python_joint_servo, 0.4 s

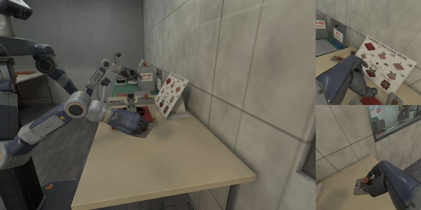R joints 60 39 -43 94 43 -60 54, 610 -341 176, 55 60 -58, 74 -67 0, 9, tips 15 30 124, 15 62 125, 7 45 62, -10 42 56, -22 42 51. L joints 10 39 -2 102 3 -78 66, 636 244 250, 66 -49 -58, -60 -80 0, 48, tips 14 -4 124, 15 -90 126, 6 -44 74, -10 -40 66, -21 -39 59. Torso joints 539. Base. Camera 560 -901 443, 18 93 -33, 98 -19 0
right.servo_j([1.052, 0.679, -0.750, 1.641, 0.751, -1.040, 0.946])
right.gripper.move(0.009)
right.move_thumb(0.015, 0.030, 0.124)
right.move_index(0.015, 0.062, 0.125)
right.move_middle(0.007, 0.045, 0.062)
right.move_ring(-0.010, 0.042, 0.056)
right.move_little(-0.022, 0.042, 0.051)
left.servo_j([0.168, 0.680, -0.030, 1.779, 0.047, -1.363, 1.158])
left.gripper.move(0.048)
left.move_thumb(0.014, -0.004, 0.124)
left.move_index(0.015, -0.090, 0.126)
left.move_middle(0.006, -0.044, 0.074)
left.move_ring(-0.010, -0.040, 0.066)
left.move_little(-0.021, -0.039, 0.059)
torso.move(0.539)
base.move(0.000, 0.000, 0.000)

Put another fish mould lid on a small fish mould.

right.servo_j([0.958, 0.676, -0.810, 1.784, 0.703, -1.108, 1.073])
right.gripper.move(0.000)
right.move_thumb(0.017, 0.051, 0.117)
right.move_index(0.019, 0.041, 0.117)
right.move_ring(-0.010, 0.042, 0.057)
right.move_little(-0.021, 0.041, 0.051)
left.servo_j([0.169, 0.679, -0.030, 1.780, 0.047, -1.363, 1.158])
left.move_thumb(0.015, -0.004, 0.124)
left.move_index(0.015, -0.089, 0.126)
